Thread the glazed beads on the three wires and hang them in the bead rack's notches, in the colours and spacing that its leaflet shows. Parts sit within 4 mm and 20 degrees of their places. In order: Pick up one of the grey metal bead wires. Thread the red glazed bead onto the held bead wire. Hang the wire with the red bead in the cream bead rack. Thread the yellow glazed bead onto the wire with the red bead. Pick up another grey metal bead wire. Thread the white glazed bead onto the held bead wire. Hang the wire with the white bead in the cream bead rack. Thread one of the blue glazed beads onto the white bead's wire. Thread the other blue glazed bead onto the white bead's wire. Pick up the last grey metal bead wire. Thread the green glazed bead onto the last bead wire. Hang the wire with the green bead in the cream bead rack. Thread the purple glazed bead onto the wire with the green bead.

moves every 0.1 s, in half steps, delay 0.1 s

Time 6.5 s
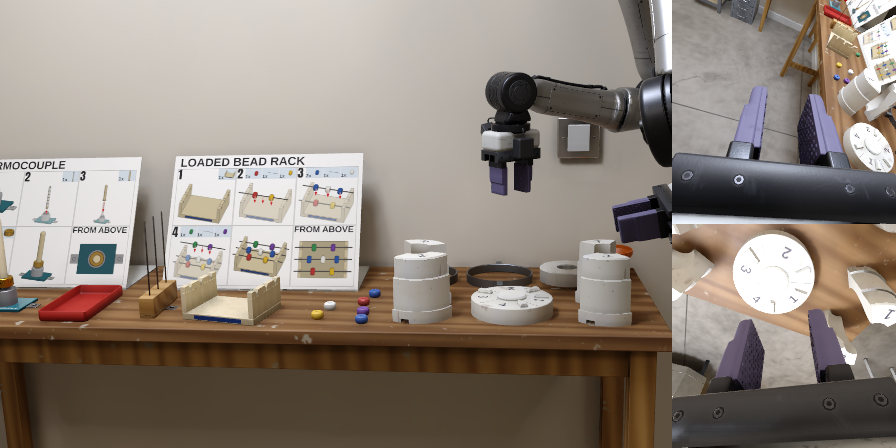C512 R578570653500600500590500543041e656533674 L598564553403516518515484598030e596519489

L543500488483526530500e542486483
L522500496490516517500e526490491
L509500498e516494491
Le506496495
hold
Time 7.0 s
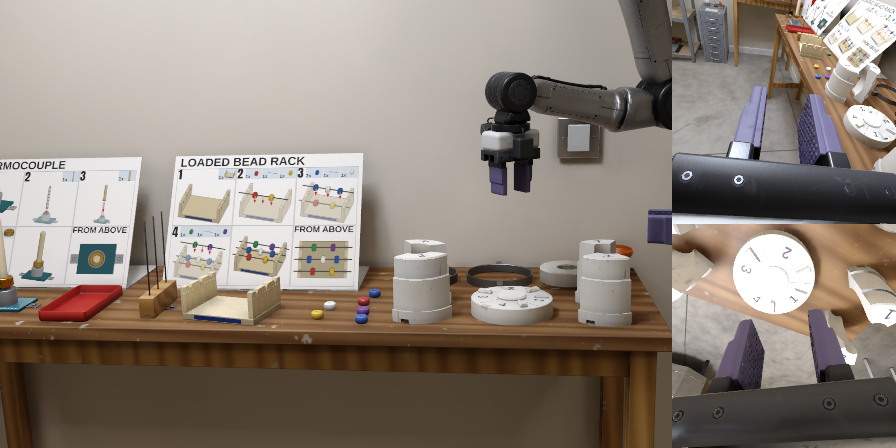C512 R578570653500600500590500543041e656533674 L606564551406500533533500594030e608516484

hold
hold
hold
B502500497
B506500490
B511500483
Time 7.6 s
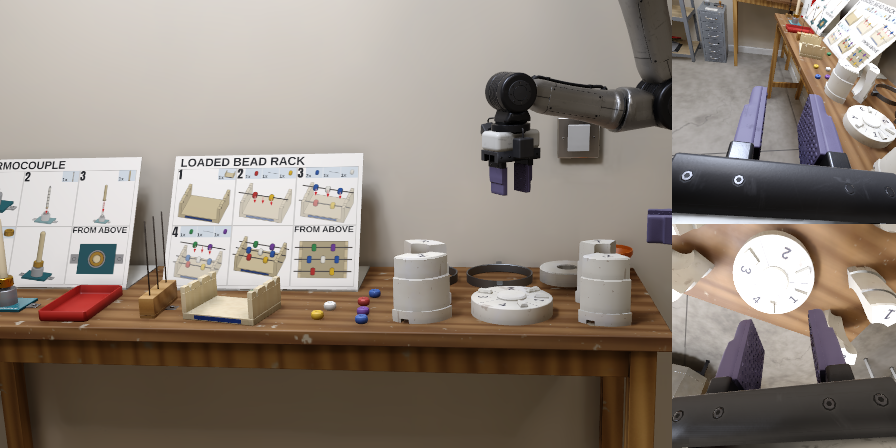C512 R578570653500600500590500543041e656533674 L606564551406500534534500594030e607516484

B516500476
L497500500 B520501469
B525501462
B530502455
B535503449
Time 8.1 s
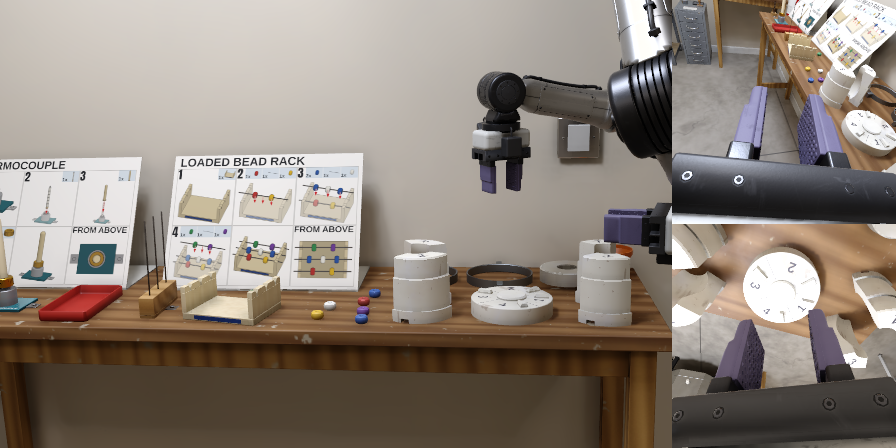C512 R574570659500600500594500533041e655533673 L590564555410500544544500590030e588516488

B540505443
B545508438
B550511433
B554514428
B558518424
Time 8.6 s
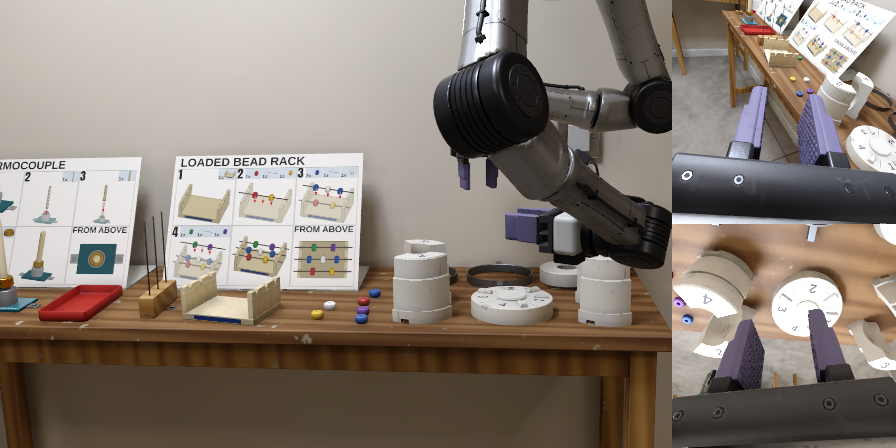C512 R563570672500600500600500509041e644533665 L554564566423500564564500577030e532516504

B561522420
B563527417
B563533415
B563538413
B563542411
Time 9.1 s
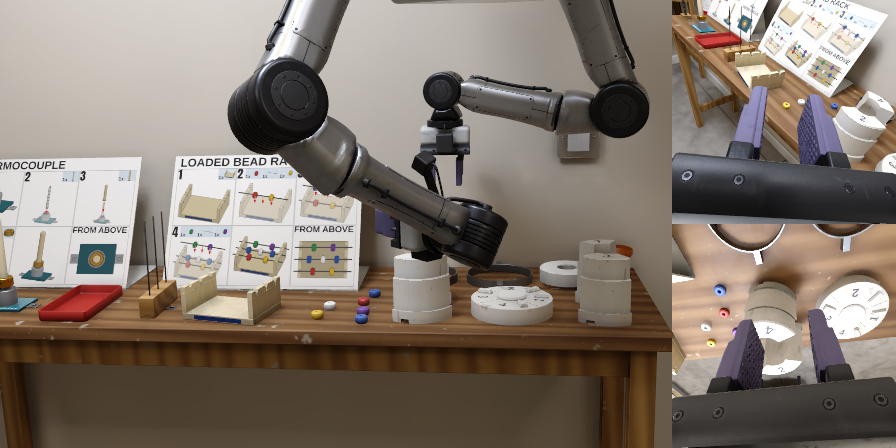C512 R548570682500600500598500479041e623533652 L508564584446500584584500554030e469516531

B562547410
B558551411
B554554412
B549556413
B544558413
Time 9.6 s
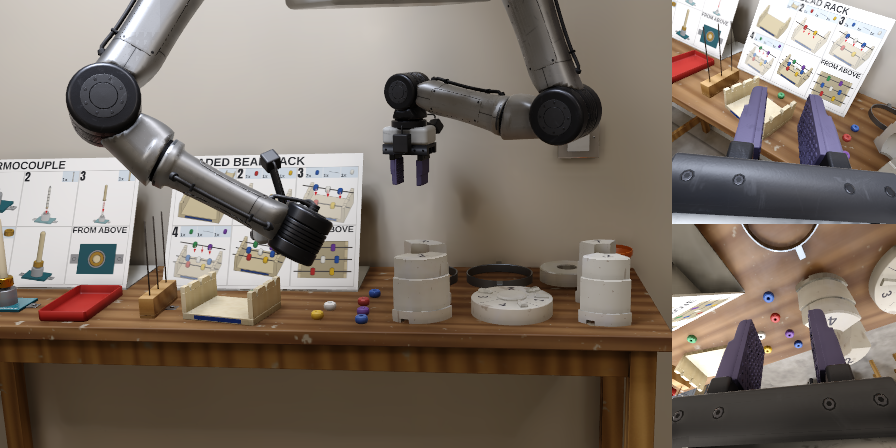C512 R531569688500600500586500449041e593533635 L462564608475500597597500525030e408516569

B539558416
B533556419
B528555422
B523553426
B519549431
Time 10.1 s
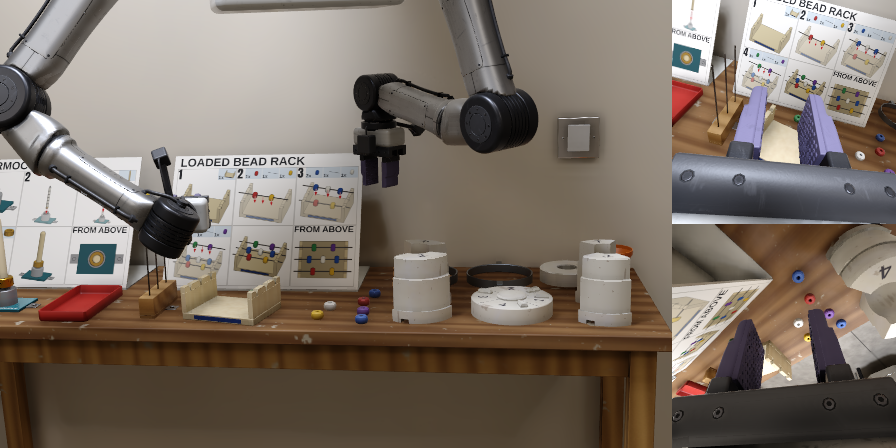C512 R518570686500600500570500429041e567533621 L430564627501500600600500499030e372516600

B514545436
B510541441
B508537446
B506532453
B504526459
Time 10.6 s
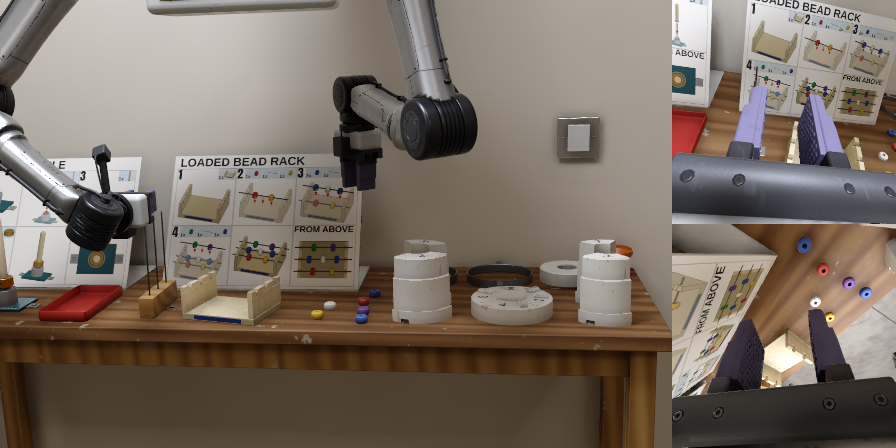C512 R507569682500600500552500414041e536533605 L408564644524500597597500476030e342516635

B502522466
B501517473
B500513480
B500508487
B500504494
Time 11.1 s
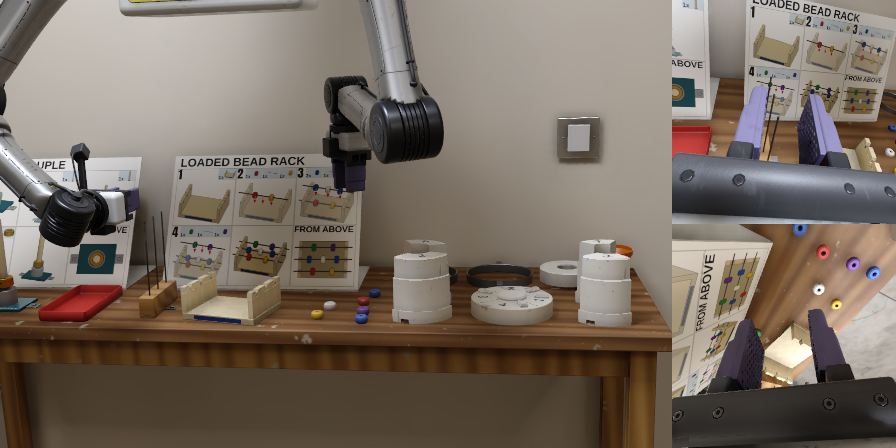C512 R504570678500600500544500410041e526533600 L402564649533500594594500467030e335516647

hold
hold
hold
hold
hold
R500508500e500508500 L500508500e500508500
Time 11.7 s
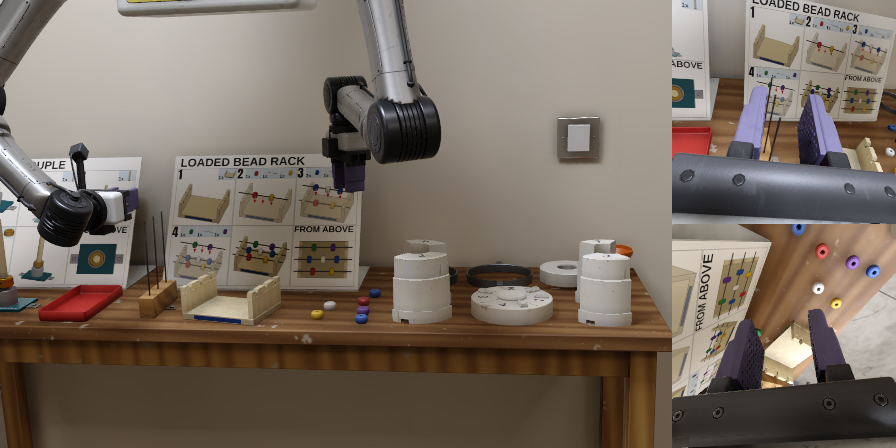C512 R504570678500600500544500410041e525533600 L401564650533500594594500467030e335516648

R500522500e500522500 L500522500e500522500
R500530500e500530500 L500530500e500530500
R500524500e500526500 L500524500e498524501
R500510500
hold
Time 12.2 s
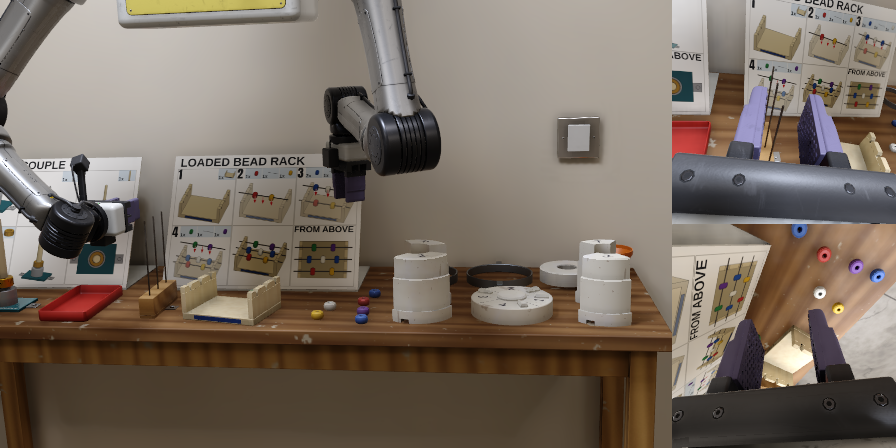C512 R504575678500600500544500410041e525537600 L401569650533500594594500467030e335521648

hold
hold
hold
E513500
E539499
E571498
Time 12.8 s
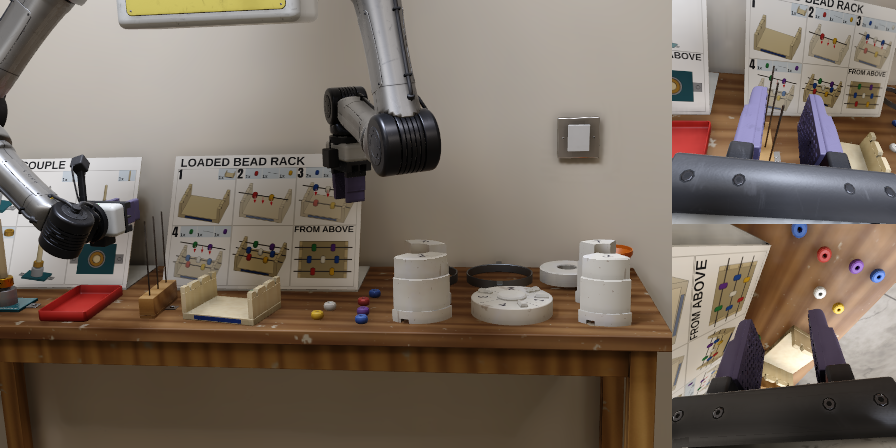C512 R504575678500600500544500410041e525538600 L401569650533500594594500467030e335521648

E594497
E596497
E575498
hold
hold
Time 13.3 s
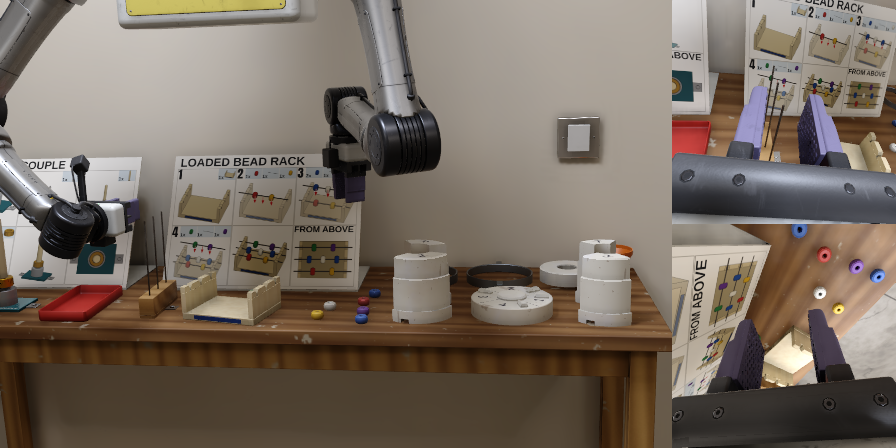C512 R504575678500600500544500410041e525538600 L401569650533500594594500467030e335521648

hold
hold
hold
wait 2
R504514487 L502512500e502502488
R510534470 L502528500e506504475
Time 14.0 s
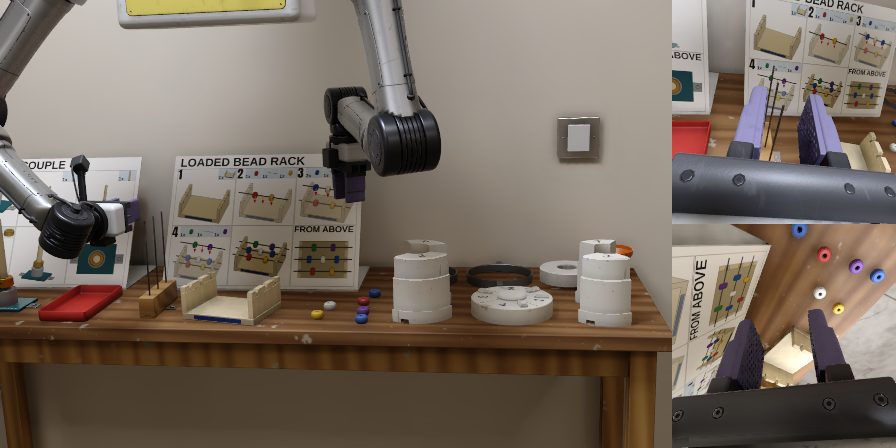C512 R504575678500600500544500410041e525538600 L401569650533500594594500467030e335521648

R520568444 L504556497e518512461
R524594432 L506578497e535524464
R521612436 L506594499
R517616453 L504596501
R509600476 L503584504
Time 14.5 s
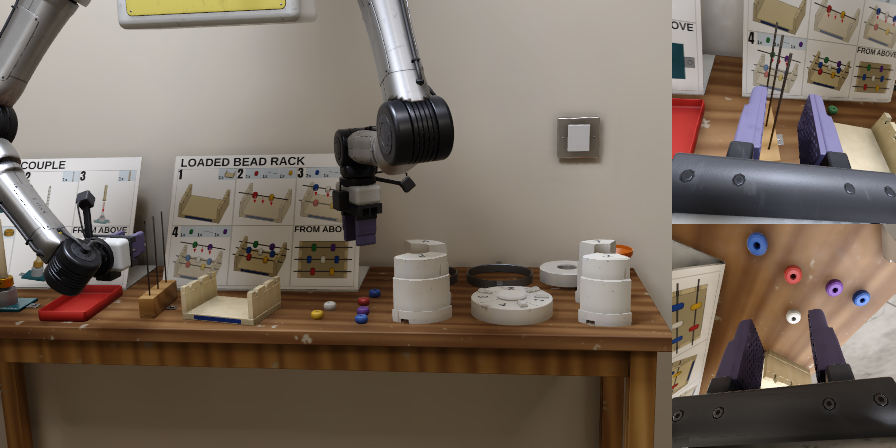C512 R508599663500600500544500410041e529531587 L403589650533499594594500467030e345528639

R503576491 L502564502
R500548498 L500540500
R500526500 L498522500
hold
hold
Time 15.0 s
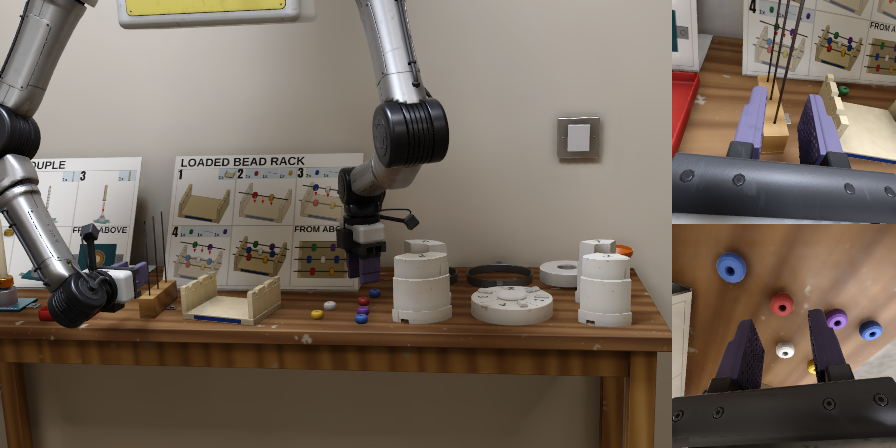C512 R509611662500600500544500410041e527533589 L403599650533500594594500467030e352532637

R500500500
R500500500500502500500
L500500500500502500500
R500500500
R500502500 L500500502500500500484
R500512500 L505500509
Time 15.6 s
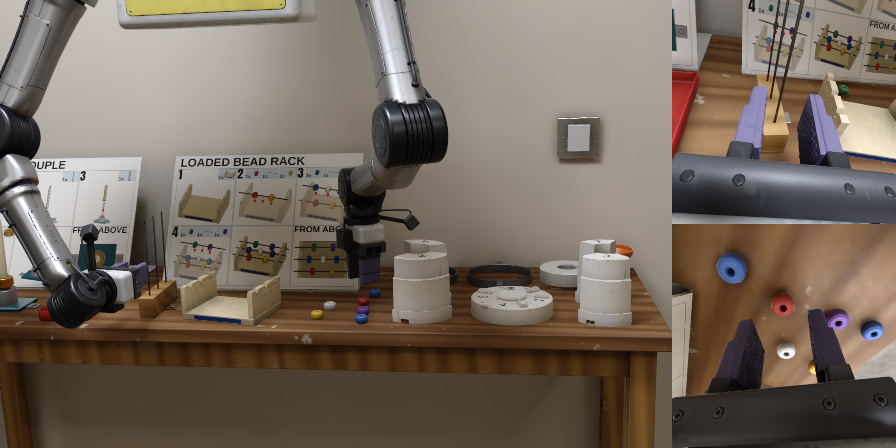C512 R509611662500600500543500410041e527533589 L403599650534500594594500466030e352532637

R498524500e503504510 L509502523
R498540502 L514502540
R500548502 L516502550
R500540500 L515502544
R500526498 L509502531
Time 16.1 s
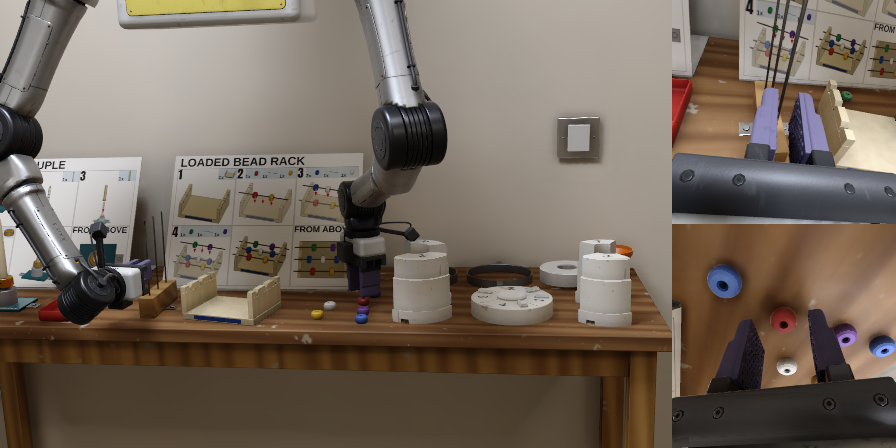C512 R509619662500600500543500410041e527534592 L406600657533500594594500467014e352532640

R500512500 L504500514
R500504500500500500477 L501500506500500500486
R500500500
hold
hold
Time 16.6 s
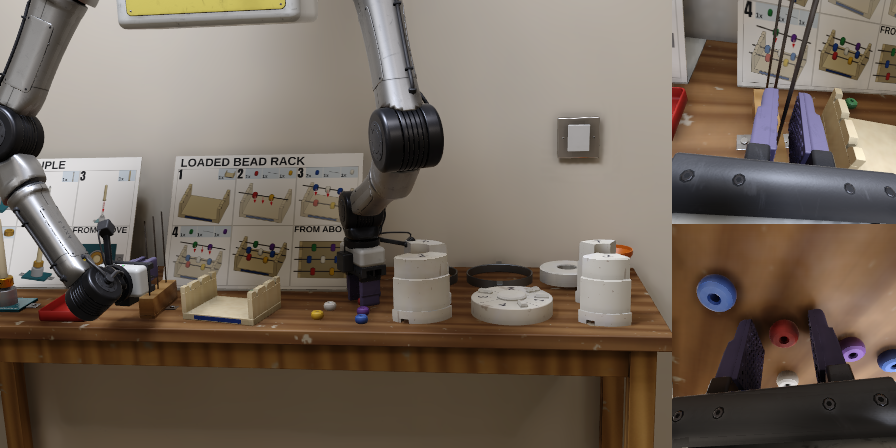C512 R509622662500600500543500410041e526535594 L407600661533500594594500467014e352533643

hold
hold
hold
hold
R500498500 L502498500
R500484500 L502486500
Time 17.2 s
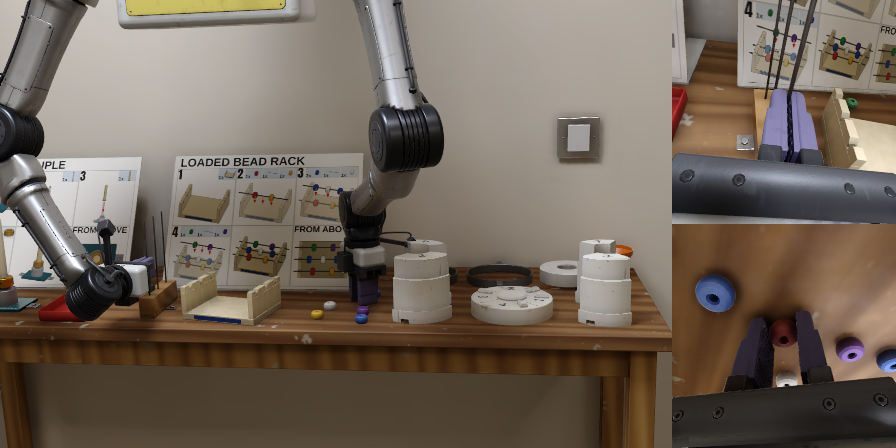C512 R509622662500600500543500410023e526535593 L407600661533500594594500467002e352533643

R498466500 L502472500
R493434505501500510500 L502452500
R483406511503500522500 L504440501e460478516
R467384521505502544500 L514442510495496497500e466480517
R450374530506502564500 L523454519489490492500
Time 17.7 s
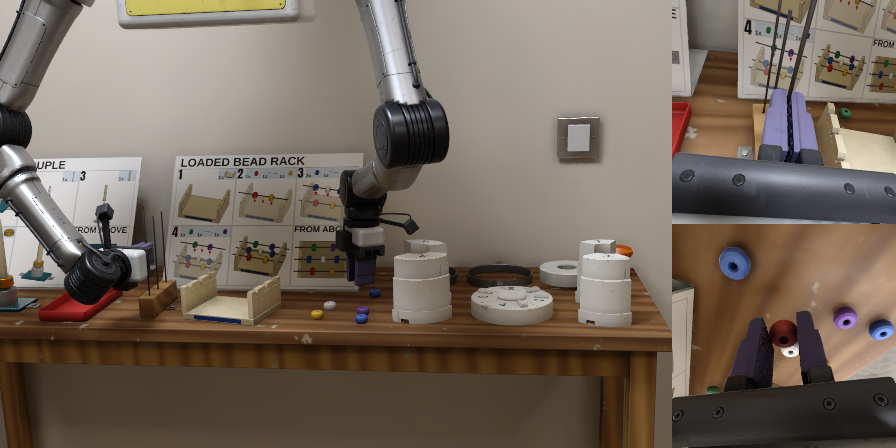C512 R507610663493600501543504410024e528532589 L407591661533501594594500467002e346529644

R439374537508502578500 L533468529475476483500
R433382538509504586500 L540480537462464475500
R431404541509504590500 L547486542451454469500
R434426544509504590500 L547486542444450466500
R438452544511504589500 L546486540440448464500e527516494
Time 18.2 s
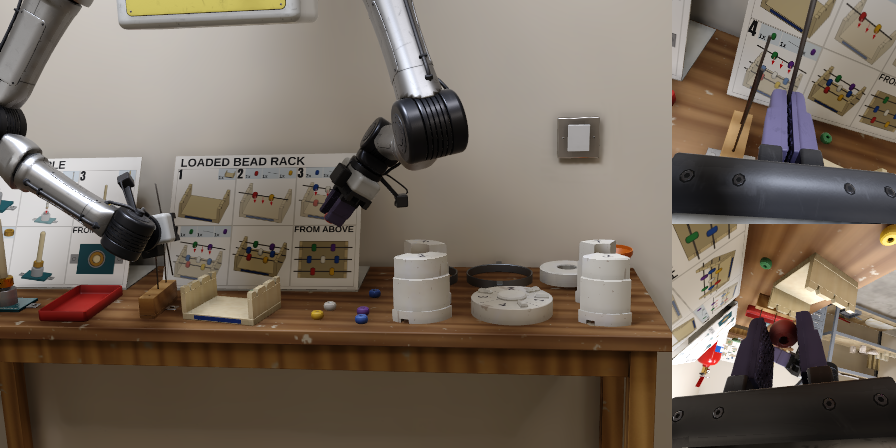C512 R492580672434574509527535410023e535531588 L416583669511522597598479493002e345528644

R439470541511504587500 L546488536440448464500e534520497
R449482536508504578500 L550488535440446464500
R460486530506504564500 L551486533442446464500
R473490520505504544500 L553484530440448463500
R484494513504502528500 L553486530440448463500
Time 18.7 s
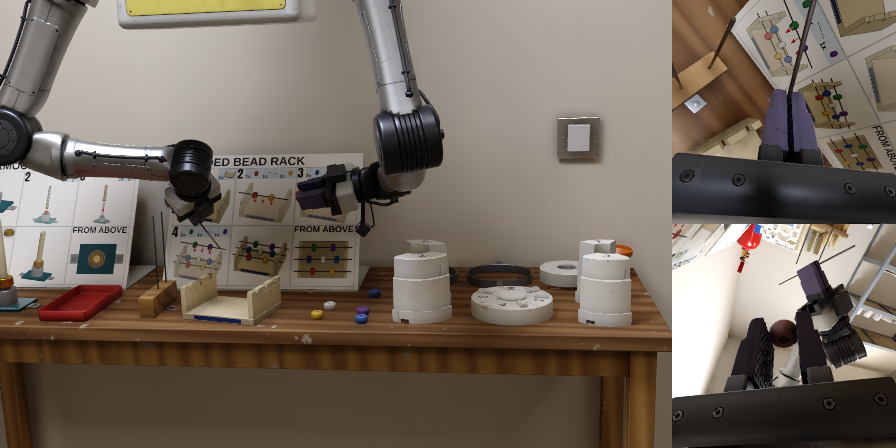C512 R478572682402513515493550414023e526537598 L428580678485570570576463553002e355534642

R491498505 L555484530440448464500
R498500502 L557482530442448466500
L552482525447452468500
L546484521455460472500
L533488515469472480500
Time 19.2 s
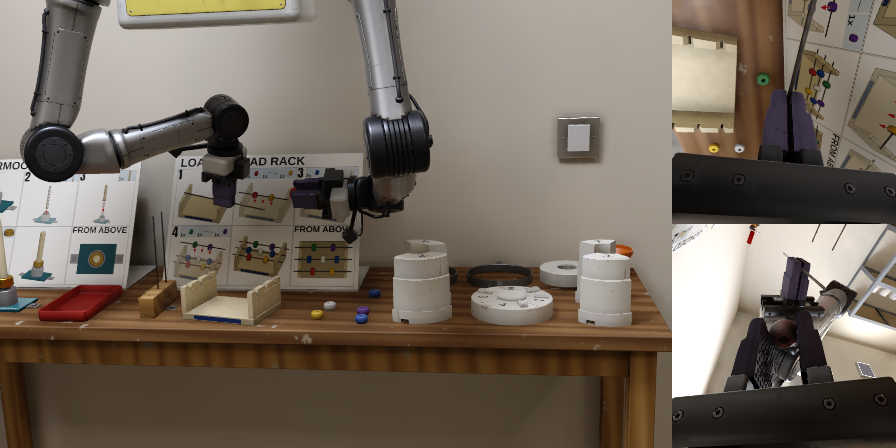C512 R476571683401500516486550415023e523538601 L442575686491598518532486594002e374541641

L522492511480482487500
L509498505489490494500
L502500502
L500500500
hold
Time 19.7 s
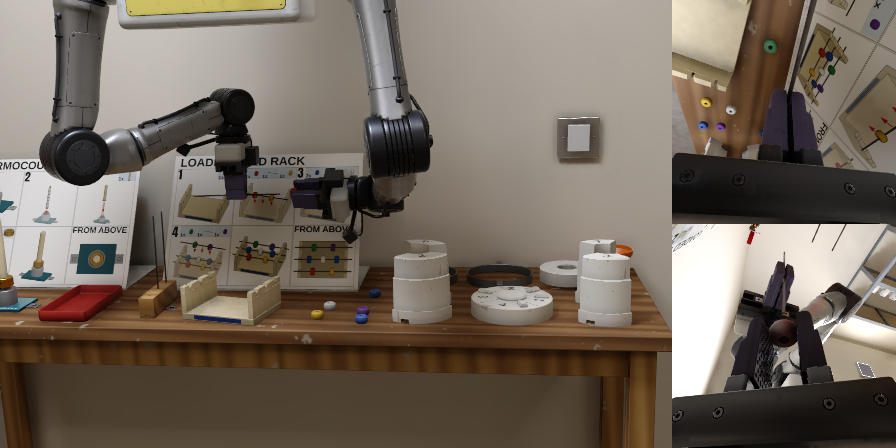C512 R476571683401500516486550415023e523538601 L447574688500600500516500599002e382542641

hold
R494500501
R490500501
R480500503
R476500504
R470500504
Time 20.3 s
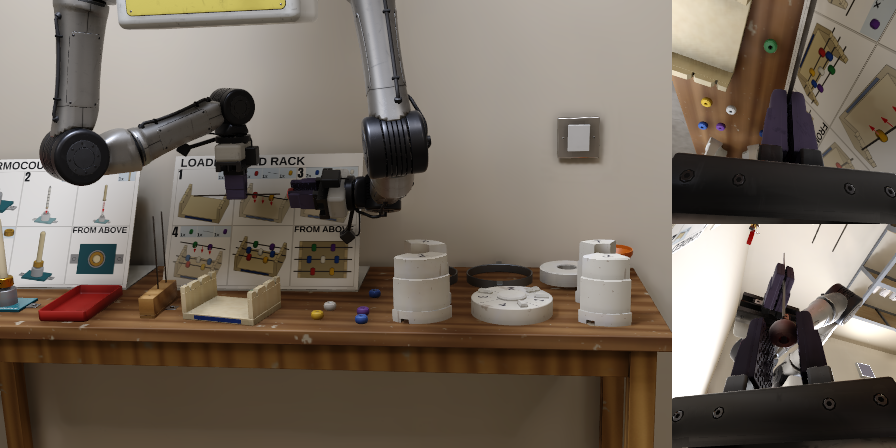C512 R473571684401500516486550415023e521539601 L447574688500600500517500599002e382542641

R469500507
R461500508
R453500507
R447500508
R445500508
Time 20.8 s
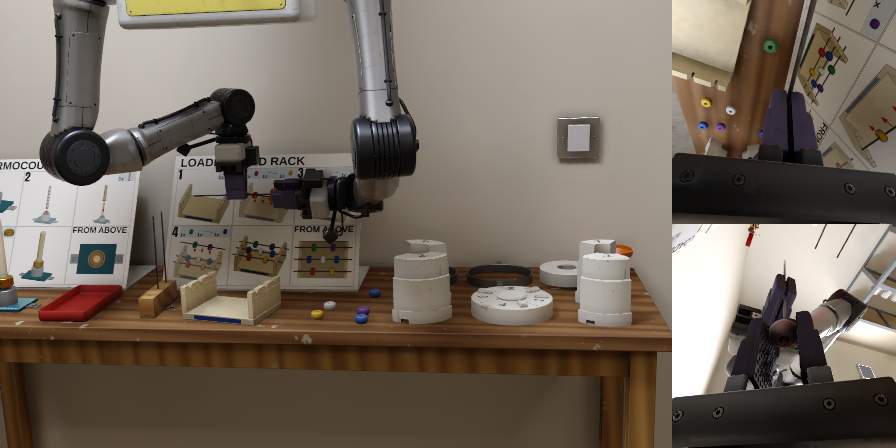C512 R465571685401500516486550415023e517539602 L447574688500600500517500599002e382542641

R455500507e465502507
R466500503e472502504
R482500501
R494500501500500500511
hold
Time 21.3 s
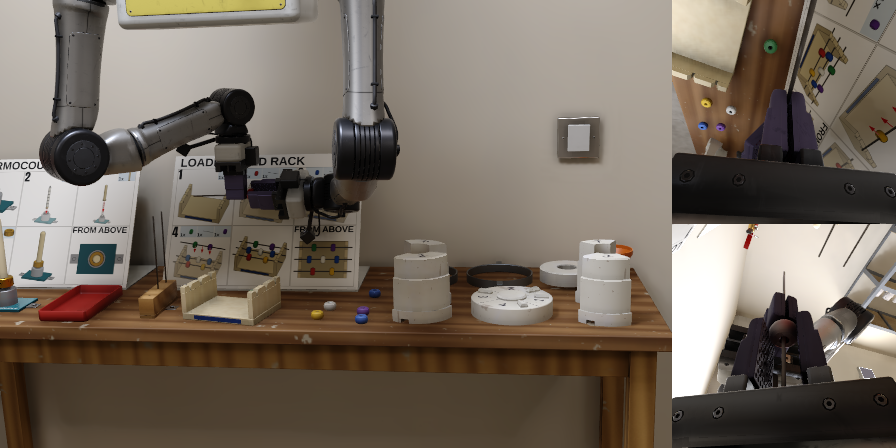C512 R454571687401500516486550415023e510540604 L447574688500600500517500599002e382543641

hold
hold
hold
hold
R502500500
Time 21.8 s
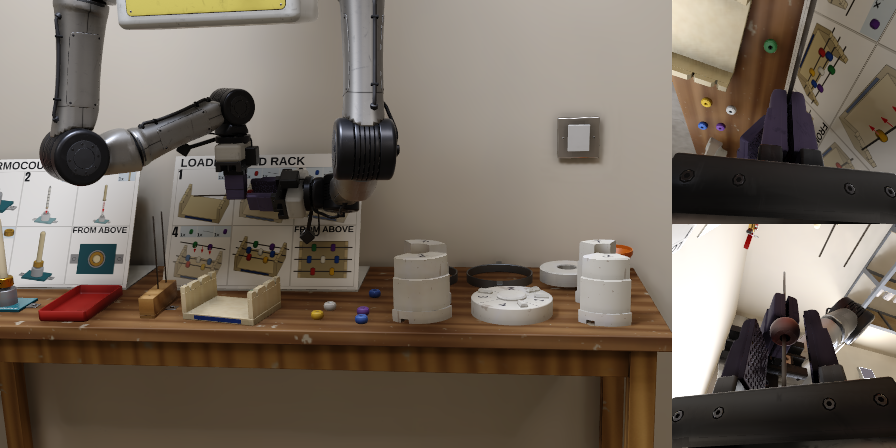C512 R454571687401500516486550415034e510540604 L447574688500600500517500599002e382543641

R520500497
R544500493
R571500489
R585500485500500500506
R572502481499500492500
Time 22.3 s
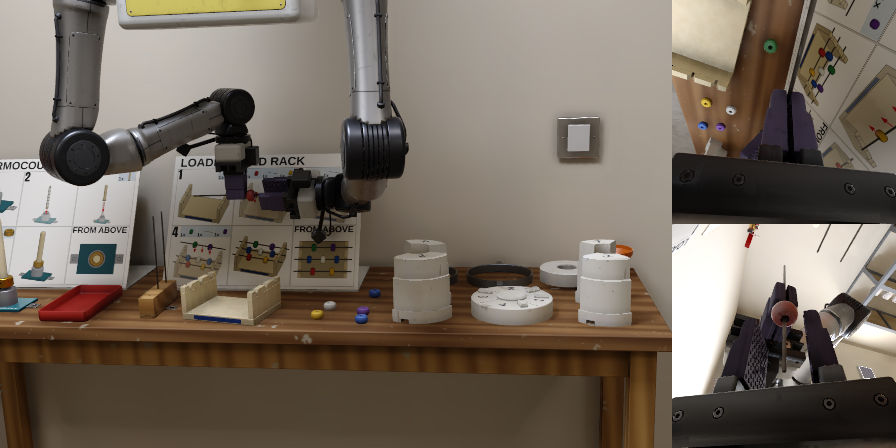C512 R462571686401500516486550415034e514540603 L447574688500600500517500599002e382543641

R549504474497498478500 L500500500500498500500
R528510457495498456500 L500500500500488500500
R520514442492496436500e539466436 L500500500500472500500
R520518428491496425500e534460430 L502500498500444500500
R523526426492496416500e522460432 L500500498500418500500
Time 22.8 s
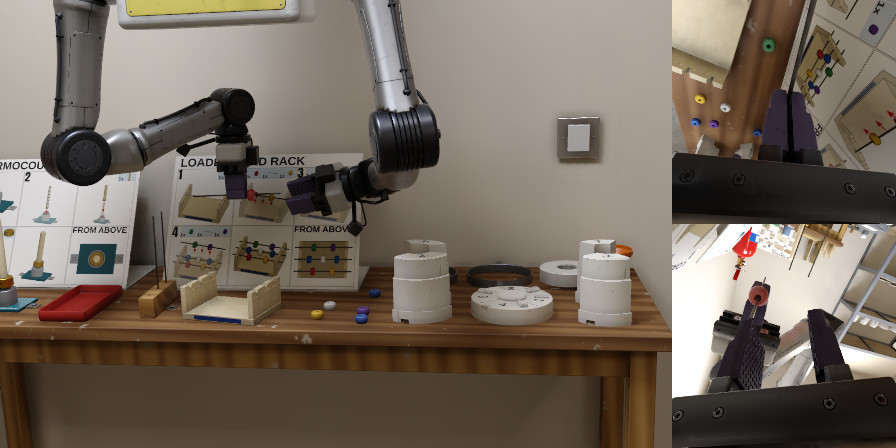C512 R474573676405529514502549413040e526535592 L447574688500600500507500600002e383543639

R527550425491496414500e501466439 L500500498500402500500
R529578425491498412500 L500500500500394500500
R529606425491498412500 L498500502500390502500
R531622425491496414500 L500500500500388502500
R530616433493496424500 L500500498500388500500e568478453
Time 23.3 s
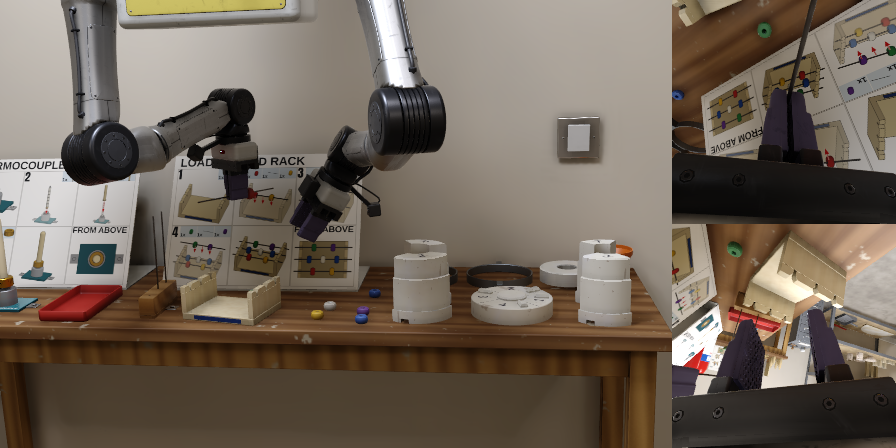C512 R481589657451587507533526409040e524526578 L447574688500600500429500571002e400540622

R524596444493496436500 L500498498500388500500e531488479
R516566461495496454500 L498498502500388502500e498500500
R509542476496498470500 L500498502500388500500e496502503
R506520489 L502500502500388500500e500502500
R501508496 L502500500500388500500e500500500
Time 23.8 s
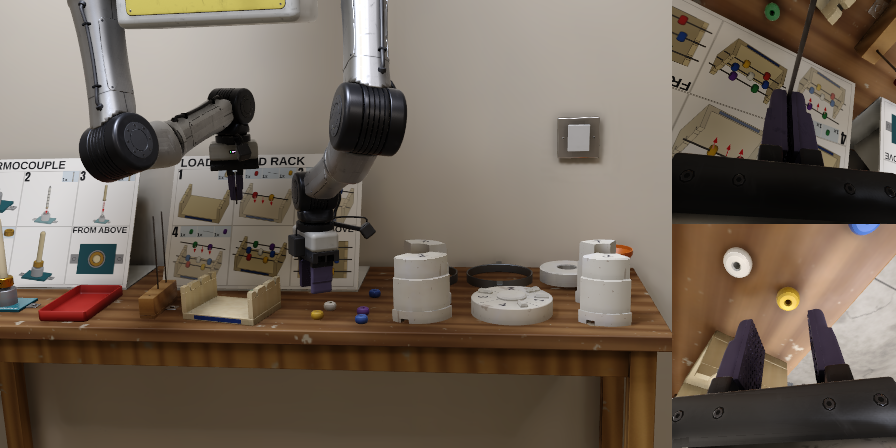C512 R486610644498600500543501410040e510526576 L447573688500600500402500478002e409537617

L500500500500390500500e500500500
L500500500500394500500e494502501
L500500500500408500500e498502500
L500500502500428500500e496500503
L500500500500452500500e502498498
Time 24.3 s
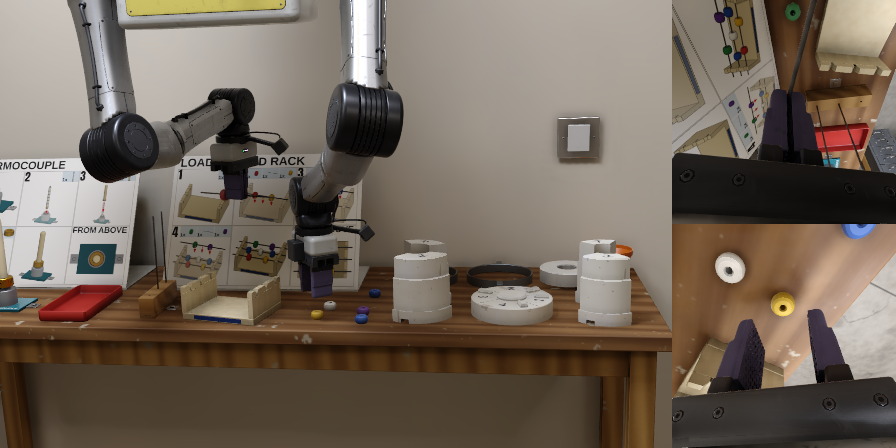C512 R486611644499600500543500410040e509526576 L447573688500600500460500408002e409537617

L500500500500472500500
L500500500500488500500
hold
hold
R500510500
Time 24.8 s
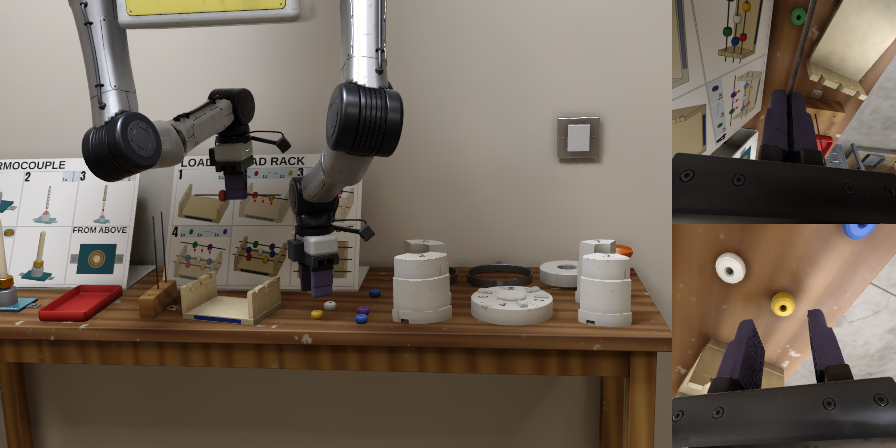C512 R486611644499600500543500410040e509526576 L447574688500600500483500401002e410537616

R500524500
R500542500
R500550500
R500542500 L500500500500498500500
R500526500500500500478
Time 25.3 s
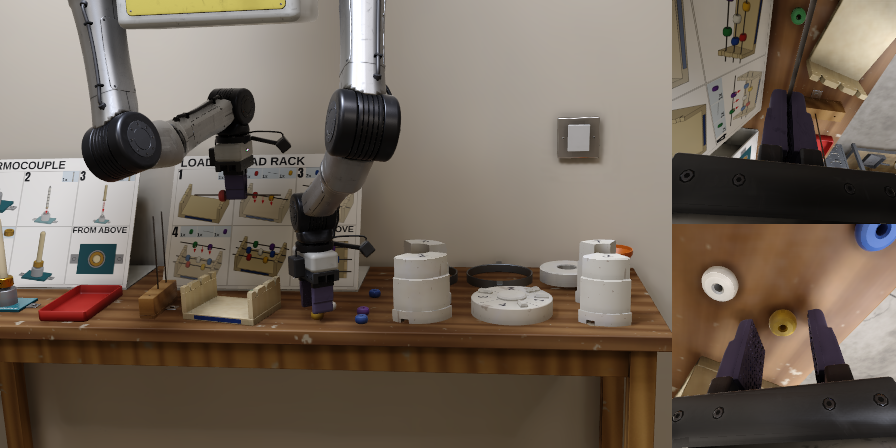C512 R486621644499600500543500410040e509529580 L447574688500600500483500401002e410537616

R500512498
hold
hold
hold
hold
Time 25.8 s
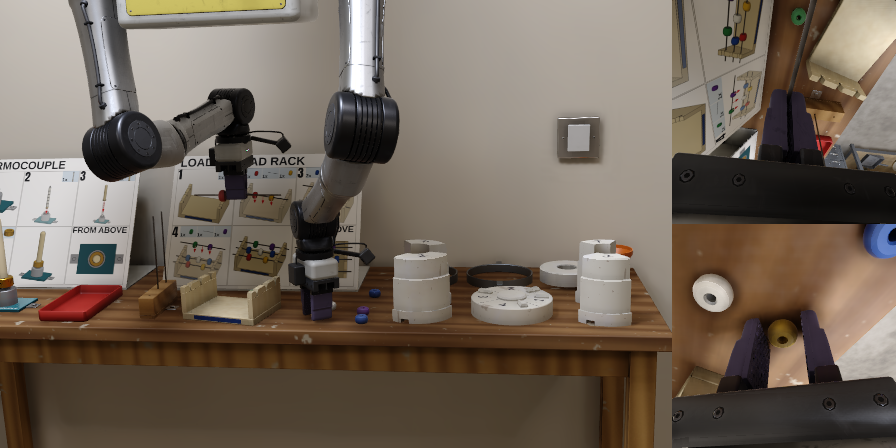C512 R486622644499600500543500410026e508529581 L447574688500600500484500401002e410537616

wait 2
R500498500
R500486502
R500466502
R497434509501500508500e520484475
R494406517503500522500
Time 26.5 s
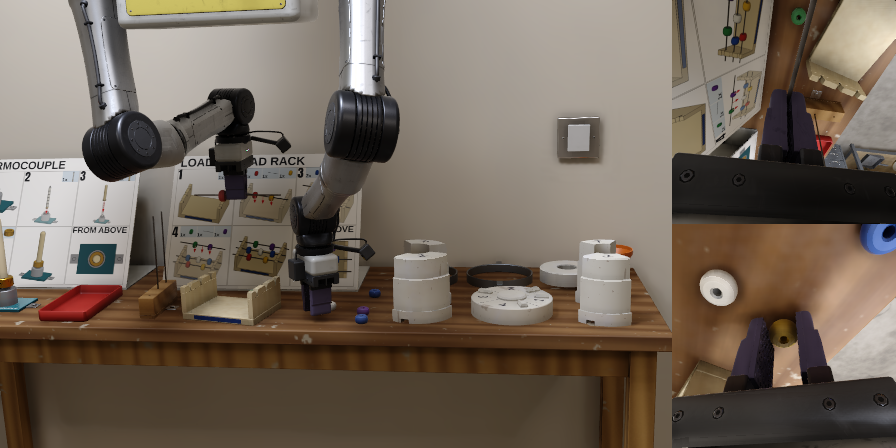C512 R486619644499600500543500410023e508528579 L447574688500600500484500401002e410537616

R488384538505502544500
R480374556506504564500
R474374573508504578500
R473382577511502585500
R473404577511502589500
